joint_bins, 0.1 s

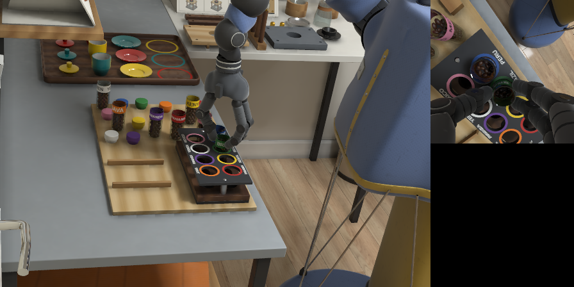R joints 124 6 -107 118 -59 26 53, 527 160 104, -6 4 -100, -87 49 7, 28, tips 0 -26 177, 15 25 178, -15 25 178. Torso joints 508. Base. Camera 727 1701 960, -10 -86 -49, -99 4 13

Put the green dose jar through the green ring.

129 129 129 128 127 130 127 56 128 127 128 128 129 128 128 129 128 128 128 128 128
